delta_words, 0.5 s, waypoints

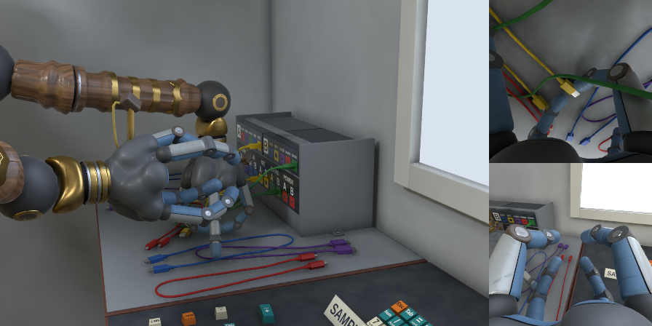R -43 199 774, 85 8 52, 32 70 -64, 55, tips 0 -37 178, 37 0 179, 0 37 178, -37 0 179. L -72 399 1040, 0 100 0, 100 0 6, 22, tips 0 21 163, 143 0 160, 0 -21 163, -146 0 158. Base. Camera 1209, -1 23 97, 100 3 0

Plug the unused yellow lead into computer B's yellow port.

R right 0 open 1t500500500i500500500m500500500r500500500 L down 12 tipaway 0 close 12t500493500i503500497m500507500 B500500500
